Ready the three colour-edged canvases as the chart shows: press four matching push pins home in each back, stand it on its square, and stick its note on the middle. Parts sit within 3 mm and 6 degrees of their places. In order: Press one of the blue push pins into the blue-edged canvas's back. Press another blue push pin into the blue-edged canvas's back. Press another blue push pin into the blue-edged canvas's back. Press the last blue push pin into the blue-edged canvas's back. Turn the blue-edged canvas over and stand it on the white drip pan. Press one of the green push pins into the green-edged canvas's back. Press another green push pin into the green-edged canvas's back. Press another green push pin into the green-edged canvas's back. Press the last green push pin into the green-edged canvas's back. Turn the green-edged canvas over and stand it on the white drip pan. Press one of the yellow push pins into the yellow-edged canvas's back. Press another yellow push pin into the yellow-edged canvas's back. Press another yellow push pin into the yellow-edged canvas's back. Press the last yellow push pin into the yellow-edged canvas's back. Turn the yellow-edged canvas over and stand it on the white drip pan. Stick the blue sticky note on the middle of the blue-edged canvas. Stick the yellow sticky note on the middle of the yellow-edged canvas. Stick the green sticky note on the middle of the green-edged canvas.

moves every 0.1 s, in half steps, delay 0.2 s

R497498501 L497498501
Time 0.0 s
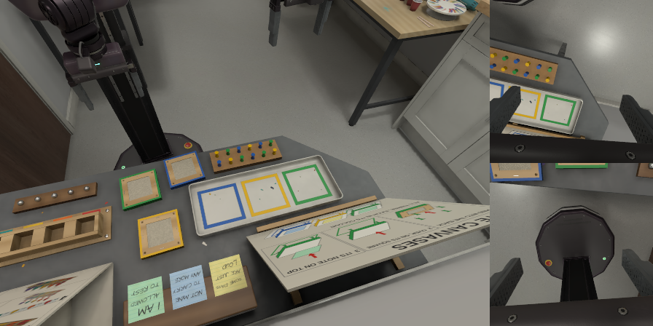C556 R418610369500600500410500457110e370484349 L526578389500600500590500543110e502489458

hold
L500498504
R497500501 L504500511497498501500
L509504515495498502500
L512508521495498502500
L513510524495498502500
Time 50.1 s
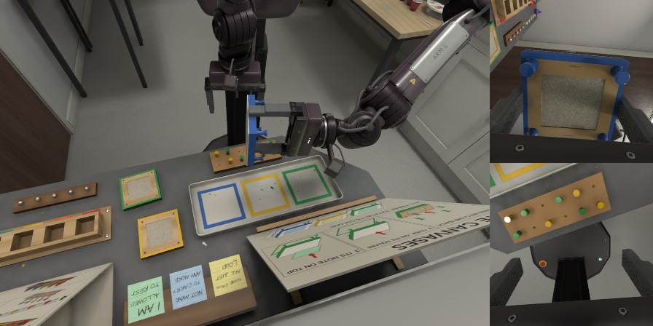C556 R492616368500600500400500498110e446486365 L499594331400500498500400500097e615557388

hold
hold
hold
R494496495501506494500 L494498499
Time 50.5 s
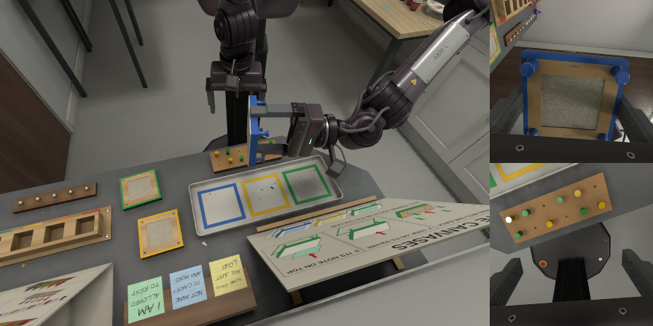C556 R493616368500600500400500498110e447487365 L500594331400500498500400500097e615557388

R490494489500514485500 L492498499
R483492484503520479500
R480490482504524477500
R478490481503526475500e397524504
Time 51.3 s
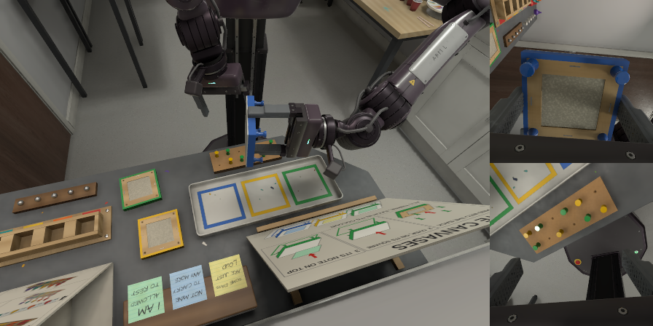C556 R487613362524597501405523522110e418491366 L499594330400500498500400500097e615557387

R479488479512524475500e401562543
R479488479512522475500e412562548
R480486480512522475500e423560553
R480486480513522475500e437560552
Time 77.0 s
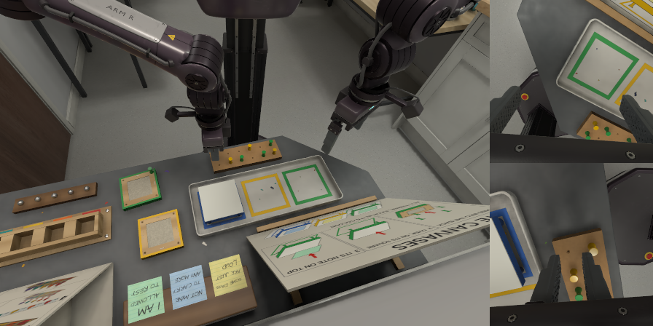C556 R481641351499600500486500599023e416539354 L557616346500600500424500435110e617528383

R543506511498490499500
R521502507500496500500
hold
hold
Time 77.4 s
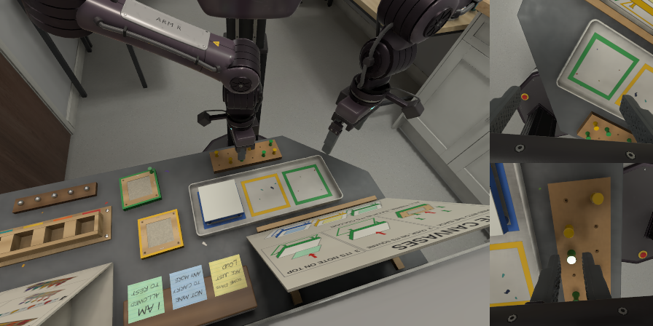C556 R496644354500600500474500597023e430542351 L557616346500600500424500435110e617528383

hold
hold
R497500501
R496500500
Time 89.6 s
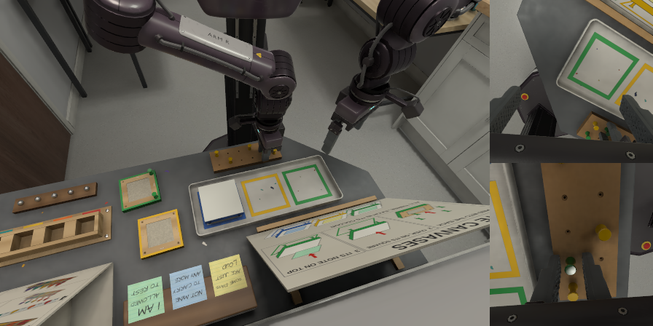C556 R513652359500600500473500596023e448548351 L557616346500600500424500435110e617528383

hold
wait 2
R499496502
R499482502
R499466502
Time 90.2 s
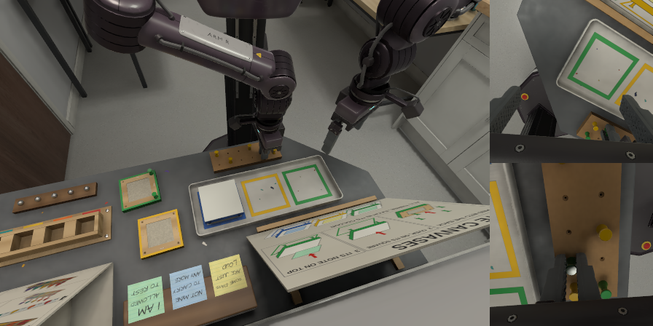C556 R513652359500600500473500596010e448548351 L557616346500600500424500435110e617528383

R497462501
R497468503
R497482503
R499494502
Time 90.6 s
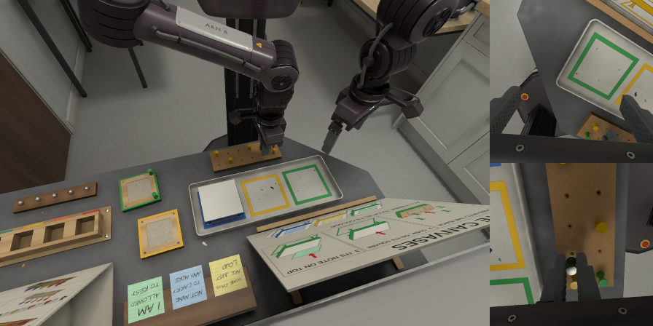C556 R513646359500600500473500596010e447545350 L557616346500600500424500435110e617528383

hold
hold
R477484492500506500500
R452470480500514500500
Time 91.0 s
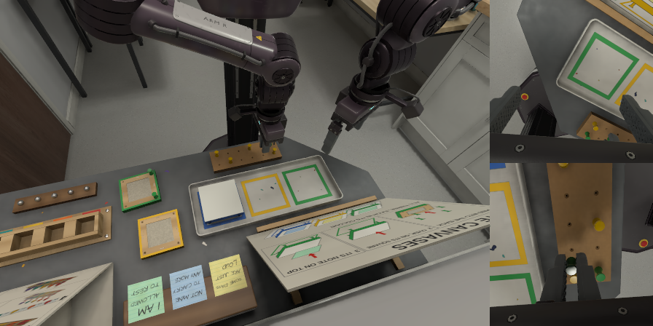C556 R513644359500600500473500596010e447544350 L557616346500600500424500435110e617528383

R428468469501518498500
R412474462500520500500
R407480458500522500500
R406486459500524500500
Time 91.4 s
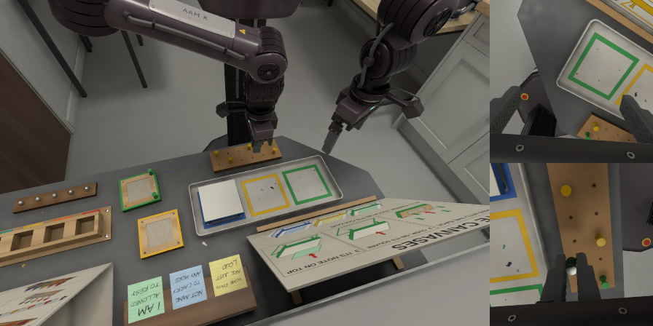C556 R504639355500600500482500598010e436540350 L557616346500600500424500435110e617528383

R405490457500524500500
R405492457500522500500
R405496459500522500500
R405500459499522502500
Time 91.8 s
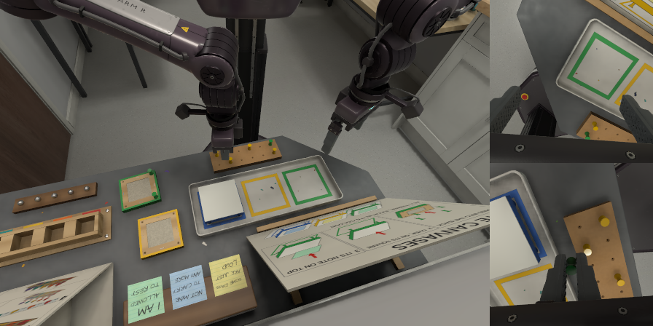C556 R483636345501600500499500600010e416536354 L557616346500600500424500435110e617528383

R405502457499522502500
R405502457500522500500
R404506456500522500500e455492532
R405510459500522500500
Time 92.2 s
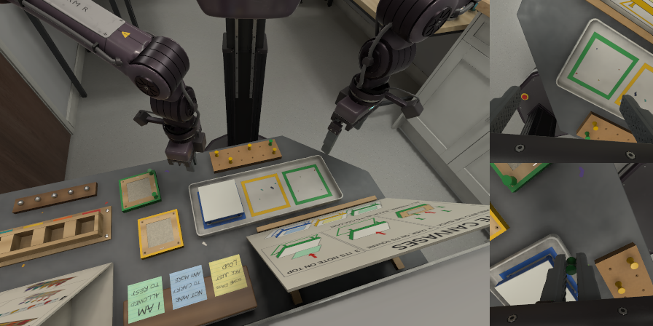C556 R462636336500600500516500599010e401534362 L557616346500600500424500435110e617528383

R407512458500522500500
R407516458499524502500
R413522460499522502500
R422528464500520500500
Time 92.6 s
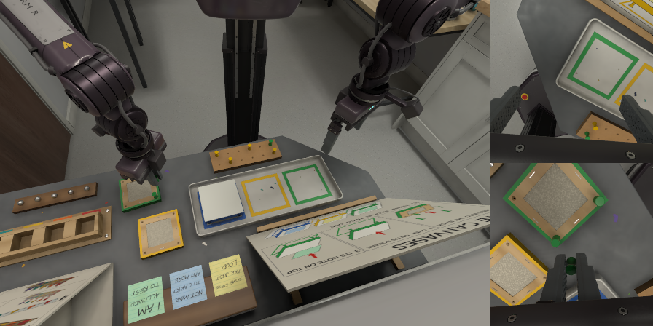C556 R440638326501600500533500594010e391534370 L557616346500600500424500435110e617528383

R439528474500516500500
R463522485497510501500
R484512493497506501500
hold
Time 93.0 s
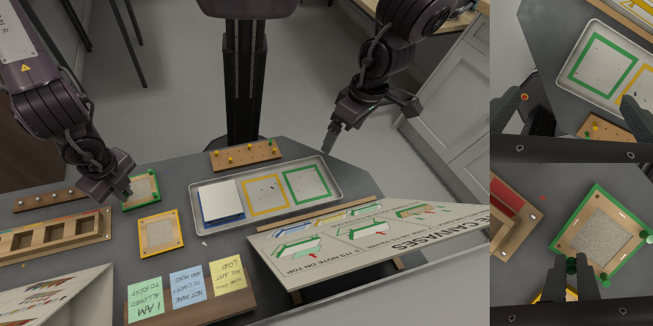C556 R423644318500600501547499588010e389537372 L557616346500600500424500435110e617528383

R501498503
hold
hold
hold
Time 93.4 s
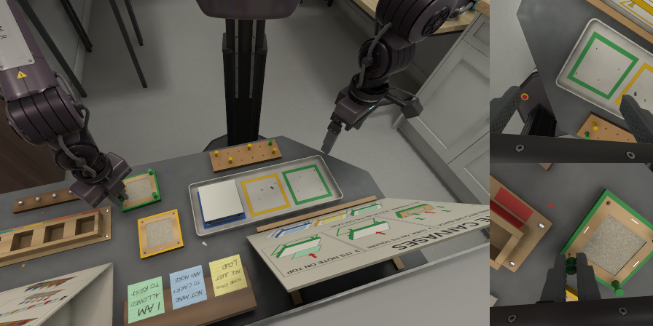C556 R421646317500600500549500587010e388537372 L557616346500600500424500435110e617528383

R502498501
hold
hold
R501498503
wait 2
R501512498
R501524494
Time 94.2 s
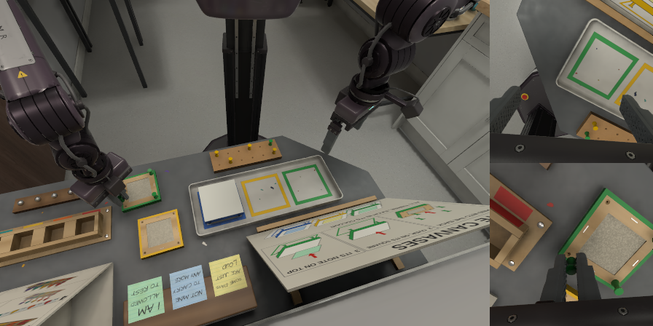C556 R421646317500600500549500587010e389537372 L557616346500600500424500435110e617528383

R502524496
R500518500
R499514502
R499514502
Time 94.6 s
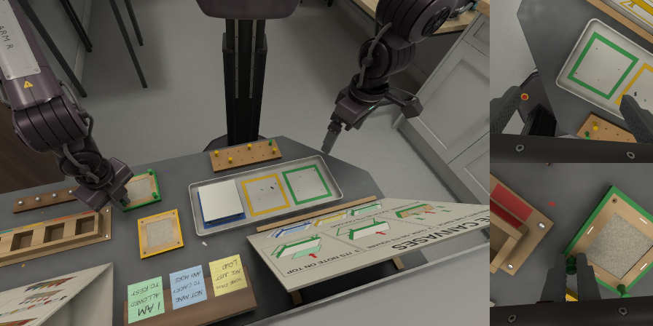C556 R421650316500600500550500587010e390539371 L557616346500600500424500435110e617528383

R499518502
R499520502
hold
hold
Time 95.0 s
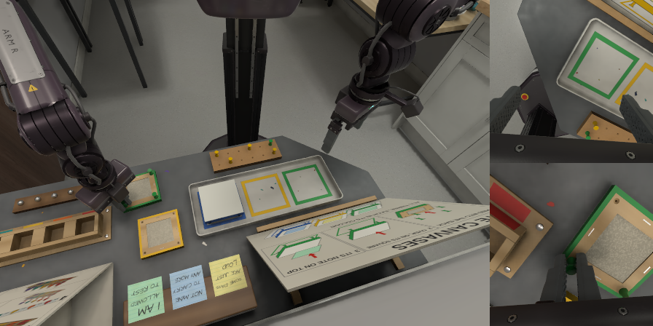C556 R421652316500600500550500587010e391540370 L557616346500600500424500435110e617528383

R499506502
R499500502
hold
hold
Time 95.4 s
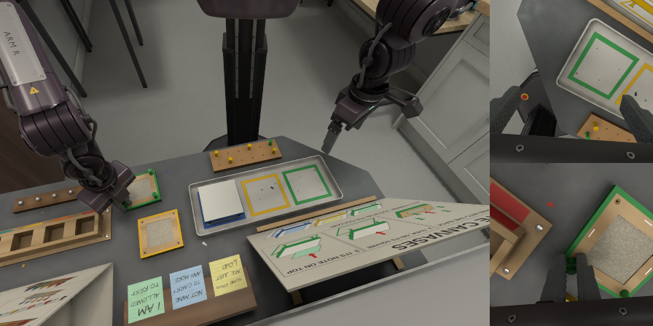C556 R421652316500600500550500587010e391541370 L557616346500600500424500435110e617529383

R500498504
hold
hold
R499498502500500500513
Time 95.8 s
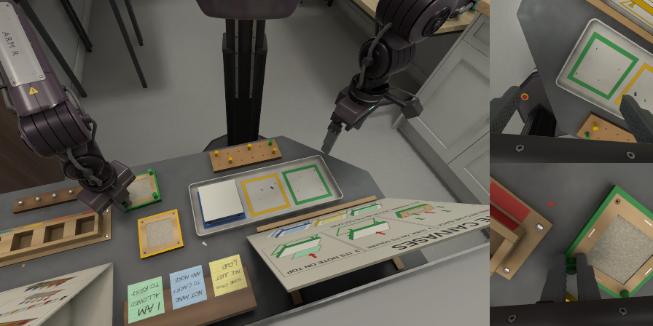C556 R421652316500600500549500587010e391541370 L557616346500600500424500435110e617529383

hold
hold
hold
hold
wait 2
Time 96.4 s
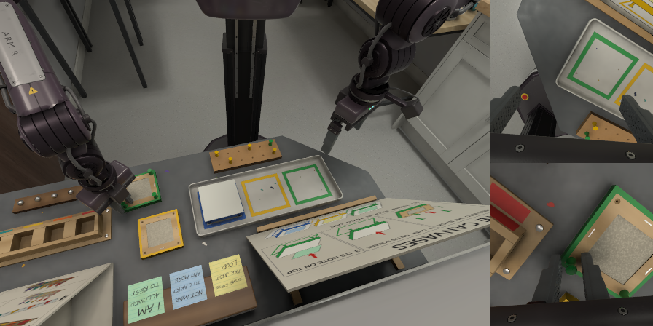C556 R421652316500600500549500587023e391540370 L557616346500600500424500435110e617528383

hold
R501496503
R501474503
R502452505e496472500
R522444514500504500500e493474506
R545448527500510500500e497480501
R566462539500516500500e505488494
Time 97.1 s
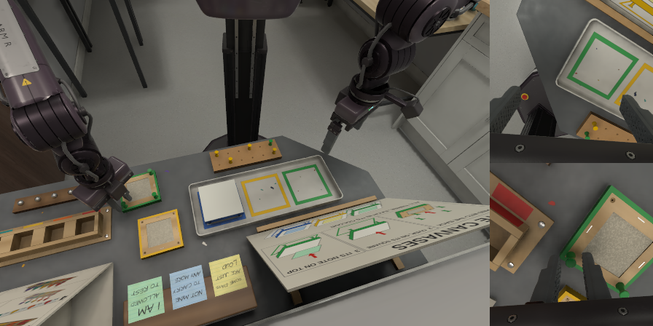C556 R421647316500600500549500587023e390537371 L557616346500600500424500435110e617528383

R581476548500520500500e512500488
R588486553502520501500
R590490552500520500500
R590492552500520500500
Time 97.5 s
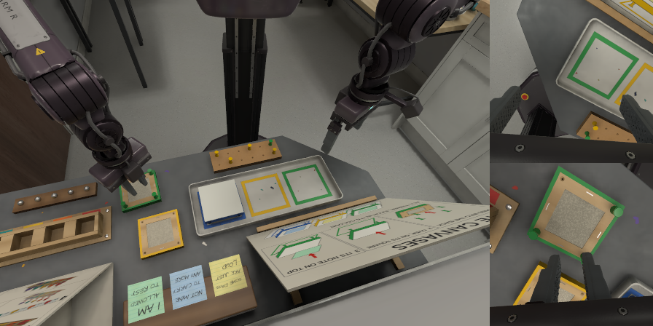C556 R435638324500600500559500581023e389535371 L557616346500600500424500435110e617528383

R588492553500520500500
R588494553501520498500
R588496553501522498500
R589498551500522500500e561512462
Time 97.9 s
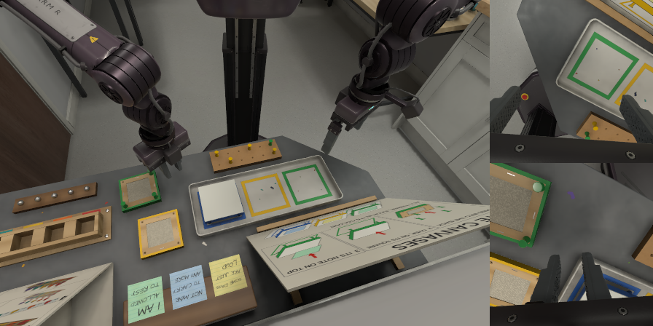C556 R455636335500600500571500571023e396537366 L557616346500600500424500435110e617528383

R589498551500520500500
R589500551500520500500e576508464
R588502553500520500500e584500466
R586504552500520500500e586502471
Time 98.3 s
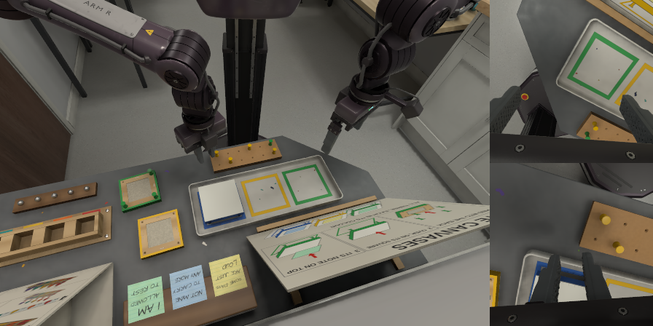C556 R475636346500600500581500559023e408540358 L557616346500600500424500435110e617528383

R586506552500520500500e597498476
R588510553500520500500e598506483
R587512551501520498500e593522494
R581518550501520498500e592516500
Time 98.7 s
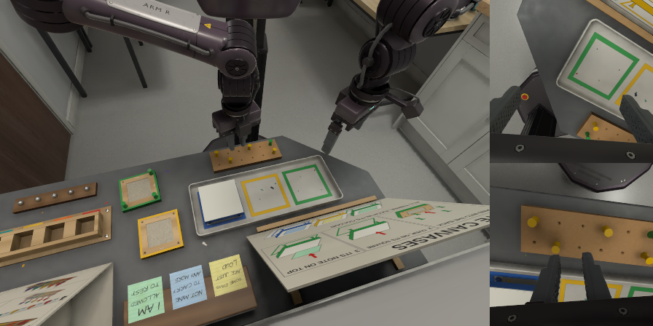C556 R496637357500600500589500545023e428540351 L557616346500600500424500435110e617528383

R571524546500518500500e586508504
R553524533500514500500e565512508
R534520522499510497500e538518508
R515512511e515512505
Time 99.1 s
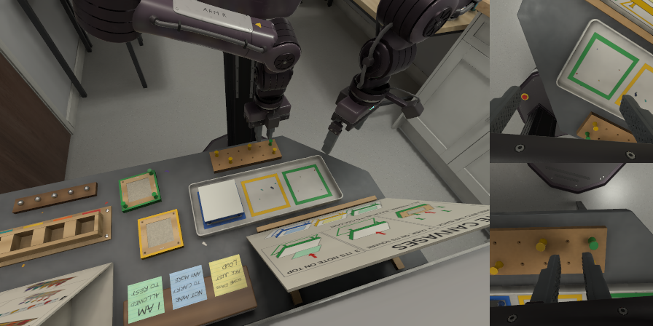C556 R514641367499600500595500532023e449543350 L557616346500600500424500435110e617528383

Re508500501
R497498501500500500500
hold
R499500502
